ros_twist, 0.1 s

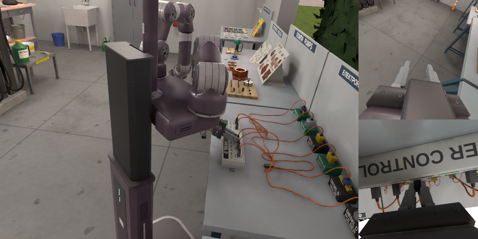R 372 -74 919, 67 -61 -43, 67 74 0, 17. L 350 465 1047, 26 78 -57, 95 -31 1, 44. Base. Camera -487 -810 1605, 50 72 -48, 83 -55 6

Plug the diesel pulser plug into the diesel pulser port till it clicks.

right_twist: {linear: {x: -0.004, y: 0.001, z: -0.005}, angular: {x: 0.00, y: 0.00, z: 0.00}}
right_gripper: {position: 0.044}
left_twist: {linear: {x: 0.000, y: 0.000, z: 0.000}, angular: {x: 0.00, y: 0.00, z: 0.00}}
left_gripper: {position: 0.044}
cmd_vel: {linear: {x: 0.000, y: 0.000}, angular: {z: 0.00}}
